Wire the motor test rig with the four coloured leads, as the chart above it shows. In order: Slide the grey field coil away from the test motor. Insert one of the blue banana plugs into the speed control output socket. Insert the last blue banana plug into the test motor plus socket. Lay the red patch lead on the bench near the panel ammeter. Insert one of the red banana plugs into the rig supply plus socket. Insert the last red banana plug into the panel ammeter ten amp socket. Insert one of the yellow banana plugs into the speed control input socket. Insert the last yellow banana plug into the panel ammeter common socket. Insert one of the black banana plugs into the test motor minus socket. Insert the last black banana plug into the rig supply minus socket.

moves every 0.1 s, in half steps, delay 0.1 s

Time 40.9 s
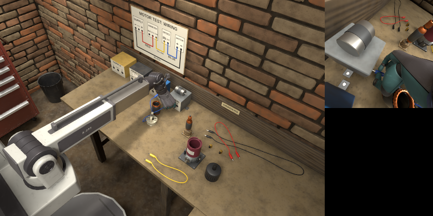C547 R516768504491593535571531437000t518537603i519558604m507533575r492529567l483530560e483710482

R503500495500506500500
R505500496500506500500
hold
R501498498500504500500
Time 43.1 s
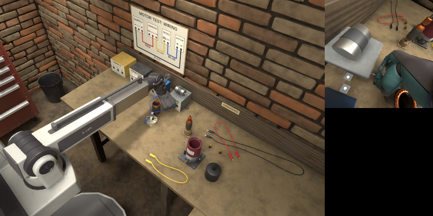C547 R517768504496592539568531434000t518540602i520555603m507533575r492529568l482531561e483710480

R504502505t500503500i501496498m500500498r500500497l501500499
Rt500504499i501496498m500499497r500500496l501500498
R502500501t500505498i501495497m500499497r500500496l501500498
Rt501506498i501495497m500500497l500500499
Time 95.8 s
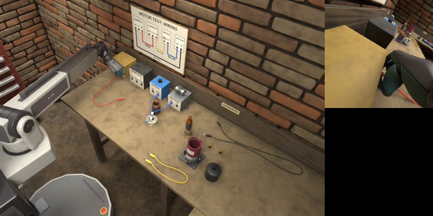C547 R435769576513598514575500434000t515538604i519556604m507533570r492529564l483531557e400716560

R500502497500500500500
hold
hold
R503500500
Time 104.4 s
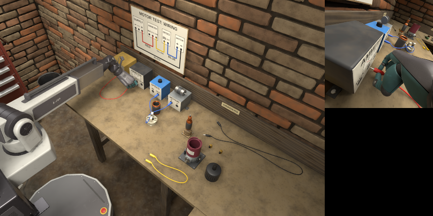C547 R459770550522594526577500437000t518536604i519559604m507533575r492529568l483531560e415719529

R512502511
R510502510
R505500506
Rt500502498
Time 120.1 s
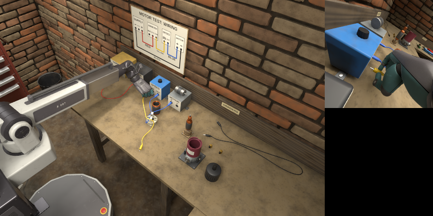C547 R485768525516598510574495433000t518537604i519558605m507533574r492529567l483531560e440717516

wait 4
R501500498
hold
hold
hold
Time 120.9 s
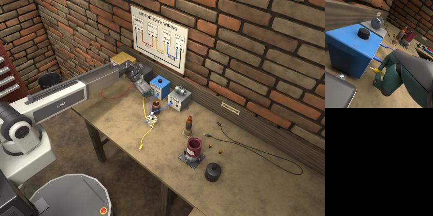C547 R485769525517598510574494433000t518537604i519558605m507533575r492529567l483531560e440717516

R504500501
R505500503
R507500505
R509500509
R510500510
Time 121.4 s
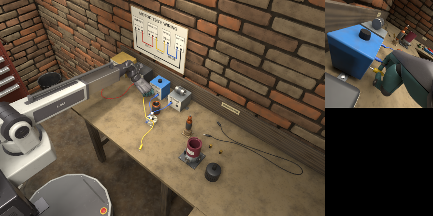C547 R486769526517598510574494433000t518537604i519558605m507533575r492529567l483531560e441717517

R508500510
R505500506
Ri501495497r500500499
Rt500503498i501494496m500500499r500500498l501500500
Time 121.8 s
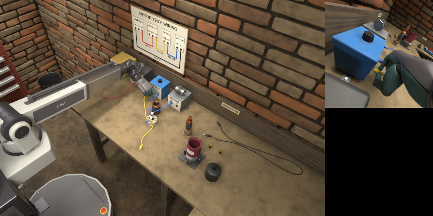C547 R487768528517598510574494433000t517537603i519558605m507533575r492529567l483531560e442717519

Ri501493496m500500498r500500497l501500499
R502502501t501506496i502491495
Rt502513491i503486490m500499500r499500499l501501501
Rt503521484i505480483r499500499
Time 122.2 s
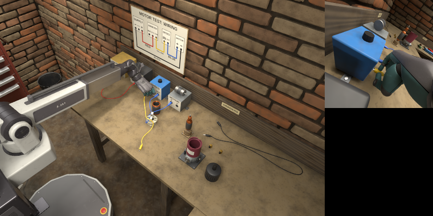C547 R487769528517598510574494433000t517537604i520557604m507533573r492529566l483530559e442717519

Rt503523482i504479483m500500499r499500498l501500500
Rt504524481m500500498r500500497l500500499
R505500503m500500497
R510500507t504524480r500500497l500500499
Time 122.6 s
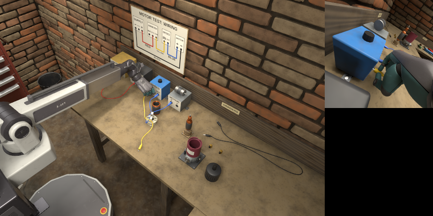C547 R487769528517598510574494433000t518537604i520556603m507533572r492529565l483531558e442717519

R510502510l501500499
R510502510
R512502511
R512502514
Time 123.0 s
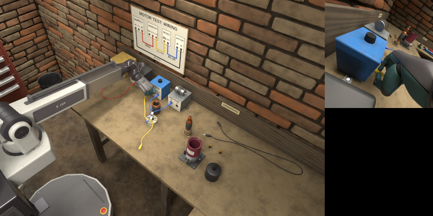C547 R488768529517598510574494433000t517538605i519556604m507532570r492529564l483531557e443717520

R514502515
R513502516
R512502514
R515500518t505523481i505478480m500500499
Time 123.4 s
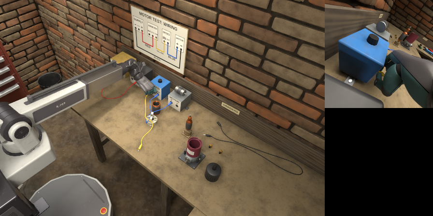C547 R490769530517598510574494432000t516538604i519557604m507532570r492529564l483531557e445717521

R502502501500500500500
hold
hold
hold
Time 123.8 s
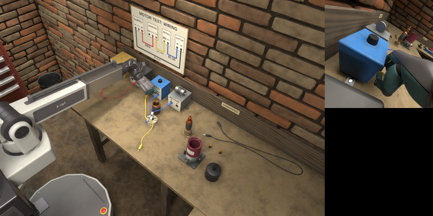C547 R490769530517598510573494432000t515538604i520557604m507532570r492529564l483531557e444717521

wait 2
R500500503
R498500499
hold
R497502498
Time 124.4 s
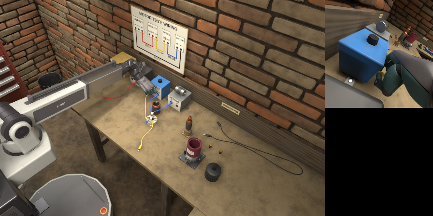C547 R490769530517598510574494432000t516538604i520556604m507532570r492529564l483531557e444717521

R497502498t505521483i505479482
Rt504522482i505479481
Rt504523481i505478480
hold
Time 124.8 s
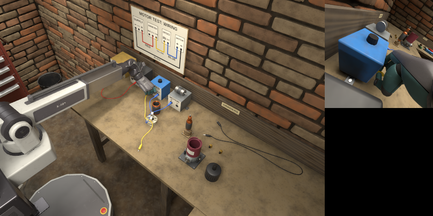C547 R489769530517598510574494433000t516538604i519557604m507532570r492529564l483531557e444717521

hold
hold
R500500500
hold
hold
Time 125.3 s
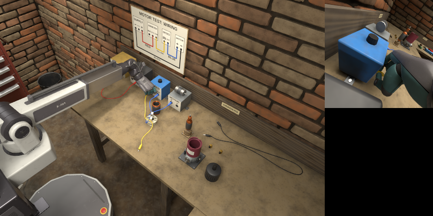C547 R489769530517598510574494432000t516538604i519556604m507532570r492529564l483531557e444717521

hold
R500500500
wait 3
Rt504523482i505479481
Rt501512492i502489492
Rt500499500i500501500r500500499l501500500
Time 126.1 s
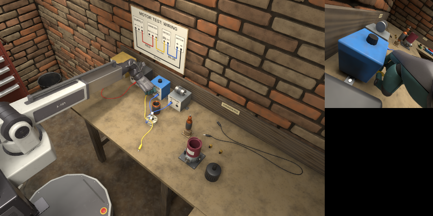C547 R489768530517598510574494432000t516538605i519557604m507532570r492529564l483531557e444717521

Rr500501500l499500500
Rr499500500l500500501
Rt500499500i499500500r499500500l500500501
Rt500498500i499501500r500499500l501500500
Rt500494500i499506501m500500502r500500501l501500501
Rt501492499i499510501m500501508r500500503l501500505
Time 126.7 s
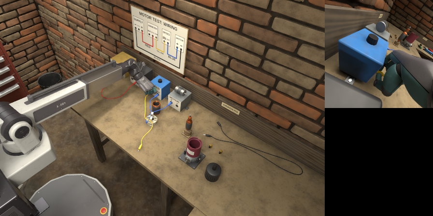C547 R489768530517598510574494432000t516536605i519559604m507532570r492529564l482531557e444717521

Ri499510501m500501506r499501510l500501509
R503500500t501497500i499504500m500502510l500501506
Ri500499500m499503510r499501506l500501504
Rr500501503l500500505
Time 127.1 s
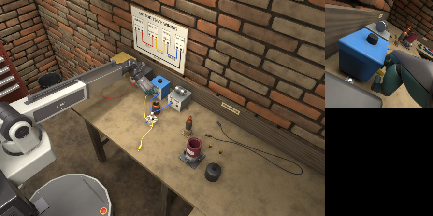C547 R489769530517598510574494432008t517529604i518569605m507533577r491530573l482531564e444717521

R498496496500498500500m500501503r500501504l500501506
R494490491500496500500m500501503r500501503l500501502
R488480482502492501500l500501502
R482468473502486501500l500501502
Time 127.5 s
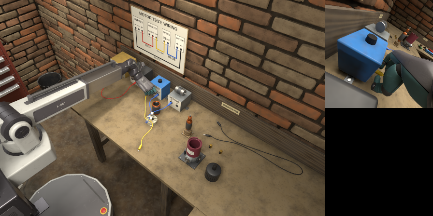C547 R489768529517598510574494434008t517529604i518567605m506535585r491531577l482532569e443716520

R478460462500476500500
R479460453500464500500
R484466442500452500500
R491476435502440501500
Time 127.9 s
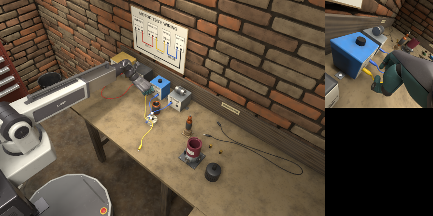C547 R484760522514598513585495447008t517529604i518567605m506536587r491531578l482532570e437709507

R495484433500432503500
R498490430500426503500
R499492431502424501500
R502490428500424500500
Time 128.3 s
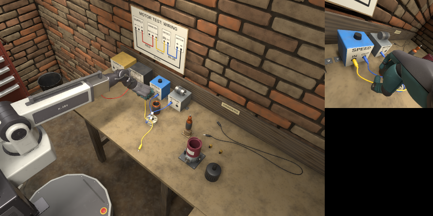C547 R482756508505598518600497493008t517529604i518567605m506536587r491531578l482532570e435705480

R502490428500424500500
R502490431499426502500
R502490431499424502500
R503492433500424503500
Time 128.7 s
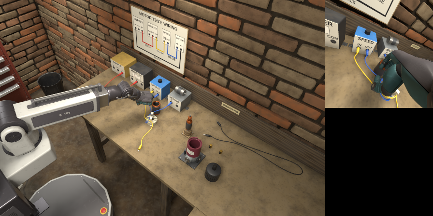C547 R481754493494598518589497546008t517529604i518567605m506536587r491531578l482532570e441703455

R501496435502422501500
R499502436500422500500
R499512436497422500500
R499520436497422500500
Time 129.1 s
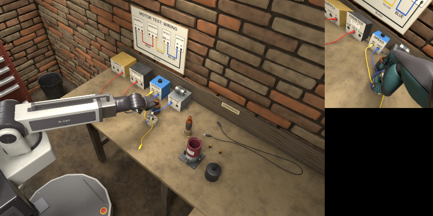C547 R481753479486598512551496586008t517529604i518567605m506536587r491531578l482532570e454702438

R499524436497422500500
R498524437497424498500
R496526436496422495500
R496526436498422496500
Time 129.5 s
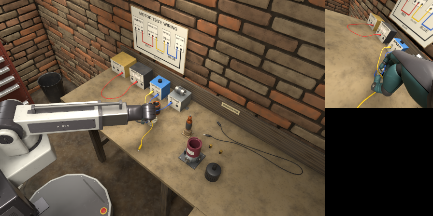C547 R480757465485599503498497600008t517529604i518567605m506536587r491531578l482532570e468706429

R498526437497422500500
R499526436495422504500
R498526437492422504500
R496528439491422506500
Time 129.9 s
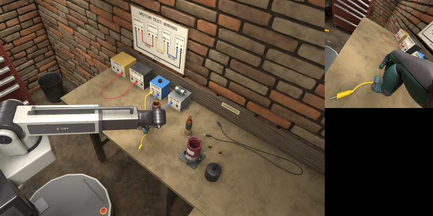C547 R480762451488599495445498584008t517529604i518567605m506536587r491531578l482532570e480710427

R496528446491430506500
R498528454493438503500
R497524469494454501500
R498518482494470501500
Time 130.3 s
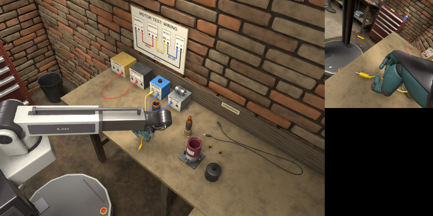C547 R479767440491599487414499551008t517529604i518567605m506536587r491531578l482532570e486715430

R500512493497484500500
hold
hold
R501500498497500500500
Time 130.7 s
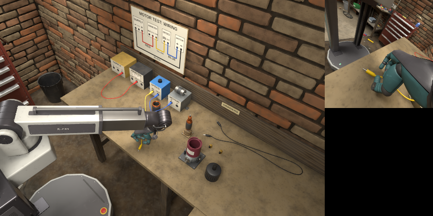C547 R479771436494599485406499533008t517529604i518567605m506536587r491531578l482532570e486717432

R500506493497502500500
R499514484497504500500
R498524482
R499530484500502500500
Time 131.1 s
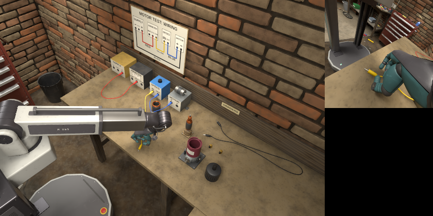C547 R479772434494598483406500534008t517529604i518567605m506536587r491531578l482532570e486718431

R499528492
R500518497
R500510500
R500504500t501500500
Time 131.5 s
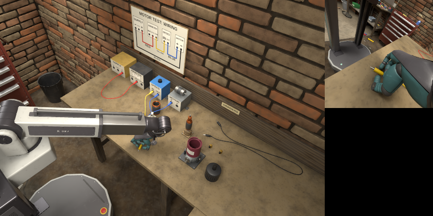C547 R478778432493598484406499535008t517529604i518567605m506536587r491531578l482532570e485723429

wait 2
R502504501t500503500i500497500
R502506501t500505500i500496500
Ri500496500
Ri501496500
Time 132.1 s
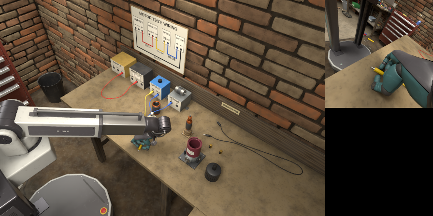C547 R478778432493598484406500535005t518531604i518564604m506536587r491531578l482532570e485723429

Ri501496500
R502506501t500502500i501496499
Rt500502501i500496499
Rt500503501i500496499
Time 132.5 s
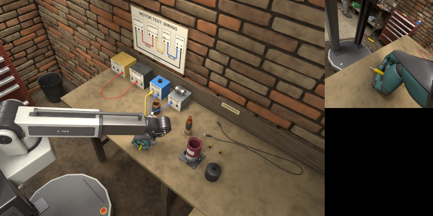C547 R478778432494598484406500535000t518534603i519559604m506536587r491531578l482532570e485723429

R499494502500502500500t500500501i500499500
R499482502500506500500t500503499i501497498m500499498r500499497l501499499
R499466504498512499500t500506496i501495496m500498496r500499496l501499496
R499452512498518499500t501505497i501495497m500498496r500499496l502499496
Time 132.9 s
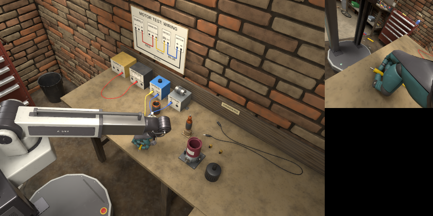C547 R478776432493598484407500537000t518535604i519558604m506536587r491531578l482532570e485722428

R494444525501532496500t500501499i500498499m500498496r500499496l502500496
R488446538502546494500m500498496r500499496l501500496
R483450552503558492500t500501499m500498496r500499496l501499496
R480454564502568490500t500502498i501496498m500499496r500499496l501499496
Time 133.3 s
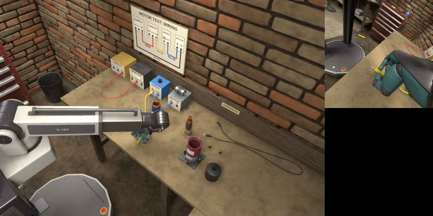C547 R477766437493599485418503557000t518536603i519558603m506533581r491530573l483531564e481712426

R478458570501572488500t500503498m501499496r500499496l501500496
R477460574500576490500t500504497i501495497m501499496r500499496
R478460577497576493500t500504497i501494497m500499496r500499496l500500498
R479462576495574497500m500499496r500500496l500500498
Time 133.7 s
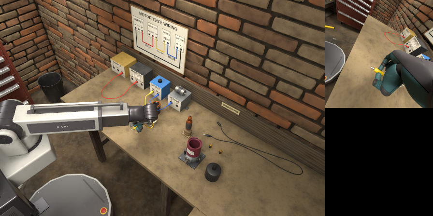C547 R472756451494599488457508590000t518537603i519558603m507532577r492529569l484531559e467702428

R479462576494576501500t500506497i501492496m500500497r500500496
R479464576495578504500m500500497
R482472575495576507500
R483486576497576508500m500501498r500501497
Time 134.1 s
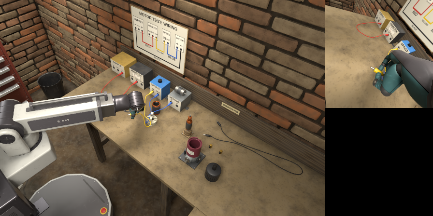C547 R467748467487598488511513599000t518537603i519558604m507531572r492528566l483531557e451694436

R488502577499576509500
R491516579499576509500
R490526581498576506500
R487530578495576504500
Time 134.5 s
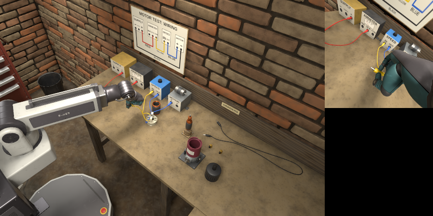C547 R463747483475597497560518578000t518537604i519558604m507532570r492529564l483531556e440693449

R487530578495576504500
R487530581498574503500
R487532581499576504500
R487532578499576504500
